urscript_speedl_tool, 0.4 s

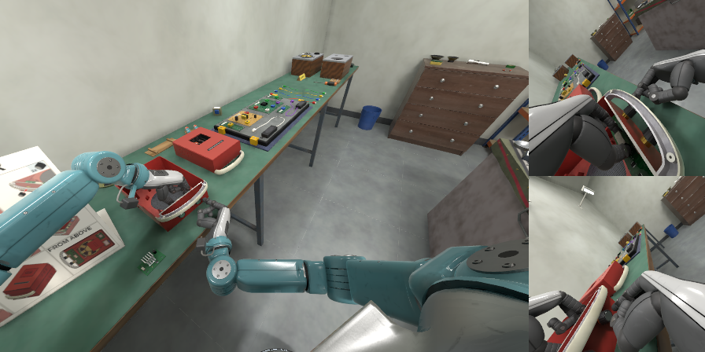R -196 442 344, -82 0 57, 57 7 82, 0, tips 21 44 80, 14 69 129, 6 44 75. L -265 434 358, -1 100 1, -63 1 -77, 9, tips 15 -30 123, 15 -64 124, 6 -45 62. Base. Head -29 43. Camera 484, 0 68 73, 100 0 0

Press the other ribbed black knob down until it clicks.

speedl(in_tool([-0.002, 0.000, -0.007, 0.00, 0.00, 0.00]), a=5) # right
rq_move(255) # right
set_thumb([0.000, 0.000, 0.000]) # right
set_index([0.011, -0.054, -0.006]) # right
set_middle([0.000, 0.000, 0.000]) # right
speedl(in_tool([0.000, 0.001, -0.002, 0.00, 0.00, 0.00]), a=5) # left
rq_move(255) # left
set_thumb([0.000, 0.000, 0.000]) # left
set_index([0.000, 0.000, 0.000]) # left
set_middle([0.000, 0.000, 0.000]) # left
set_base([-0.001, 0.000, -0.002])
set_head([0.00, 0.00])
